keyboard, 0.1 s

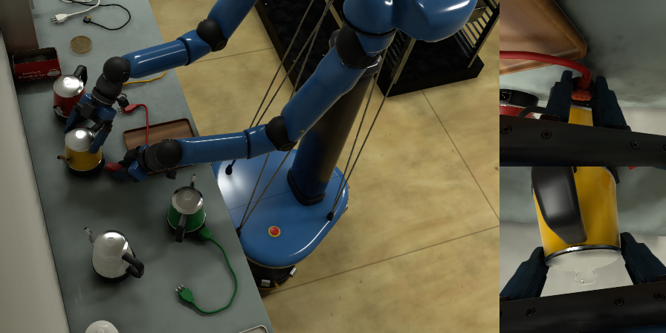R -282 1591 1082, -42 74 -53, 79 0 -62, 90. L -173 1683 1046, -62 76 20, -32 0 -95, 28. Base. Camera 1708, 10 84 54, 99 -12 0

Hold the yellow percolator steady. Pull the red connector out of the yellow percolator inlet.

R> x12 L> x10
